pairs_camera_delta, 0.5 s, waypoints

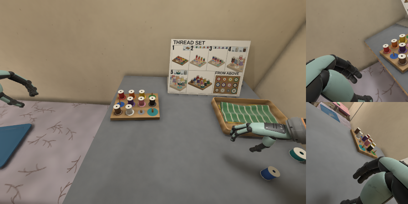R 293 134 380, -17 72 67, -79 -51 35, 45, tips 13 11 104, 18 68 105, 4 69 105. L -366 -12 339, 33 68 65, 3 68 -73, 36, tips 13 -15 104, 18 -64 105, 3 -64 105. Base. Head 0 28. Camera 455, 0 -73 -69

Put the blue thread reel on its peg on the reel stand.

R: position x=+74 y=+45 z=-30 rotation rx=+2.3 ry=-7.6 rz=-10.4 grip=+1 thumb thumb_x=+0 thumb_y=+0 thumb_z=+0 middle middle_x=+0 middle_y=+0 middle_z=+0 | L: position x=+0 y=+0 z=+0 grip=+1 thumb thumb_x=+0 thumb_y=-1 thumb_z=+0 middle middle_x=+0 middle_y=-1 middle_z=+0 | base forward=+0 left=+0 turn_left=+0.0
